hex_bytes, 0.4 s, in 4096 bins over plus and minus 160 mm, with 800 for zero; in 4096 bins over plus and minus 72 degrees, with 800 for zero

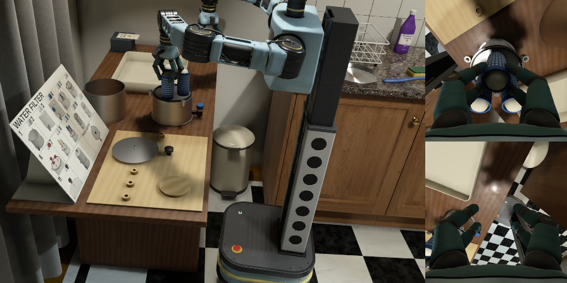R 20 640 1786, -1 100 0, 92 1 38, 55, tips 18 -36 131, 19 36 131, -19 36 131, -19 -36 131. L -123 685 1497, 1 100 0, -88 1 48, 26, tips 19 21 131, 19 -22 131, -19 -22 130, -19 21 131. Base. Camera 1681, 4 54 84, 100 -7 0

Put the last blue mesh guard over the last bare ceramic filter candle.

80080080080080080080A800800800800800800800800800800800800800800800800800800B9380787E81C7F374B82F7F37558227F38AF827800800800
